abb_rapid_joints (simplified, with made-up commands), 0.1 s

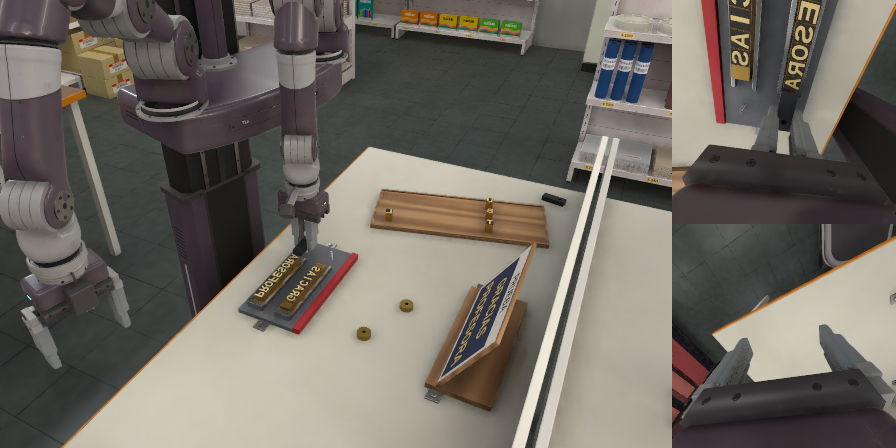R joints 55 50 1 106 0 23 -55, 293 -521 173, -1 1 -100, 0 100 1, 94. L joints -53 29 71 75 0 5 159, 228 -35 45, -1 1 -100, -96 -27 0, 20. Torso joints 887. Base. Camera 945 -686 751, -57 59 -57, 73 69 -2
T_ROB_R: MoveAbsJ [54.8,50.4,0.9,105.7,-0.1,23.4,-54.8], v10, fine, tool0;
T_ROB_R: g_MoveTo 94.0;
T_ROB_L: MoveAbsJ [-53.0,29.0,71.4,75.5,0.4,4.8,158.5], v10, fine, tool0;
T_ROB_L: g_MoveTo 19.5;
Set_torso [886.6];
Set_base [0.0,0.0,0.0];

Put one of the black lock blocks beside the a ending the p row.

T_ROB_R: MoveAbsJ [54.9,50.5,0.8,105.6,-0.1,23.6,-54.8], v10, fine, tool0;
T_ROB_L: MoveAbsJ [-53.4,29.7,71.3,74.9,-0.7,4.6,159.9], v30, fine, tool0;
T_ROB_L: g_MoveTo 0.0;
Set_base [0.0,0.1,0.0];
